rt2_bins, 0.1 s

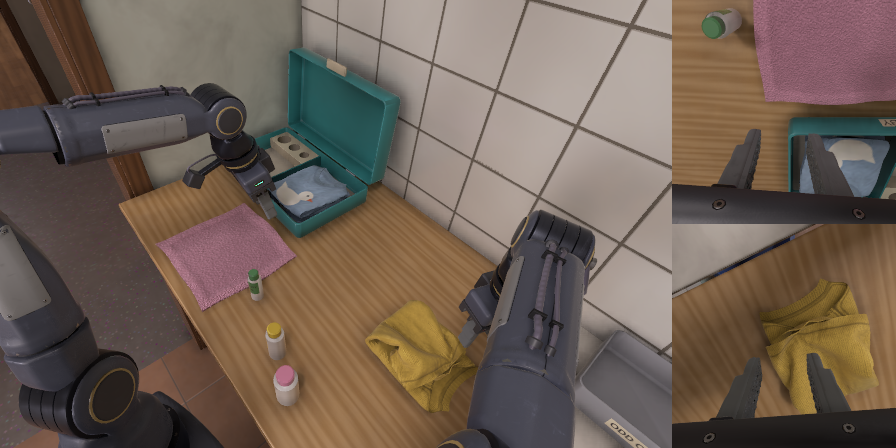R 570 -103 119, -4 8 -100, -94 33 6, 40. L 447 329 159, 25 -3 -97, 11 99 0, 40. Base. Camera 182 -180 670, 47 53 -71, 77 -64 3

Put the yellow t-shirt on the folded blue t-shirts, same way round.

0 129 131 128 125 126 143 163 129 122 127 128 127 126 161 128 128 128
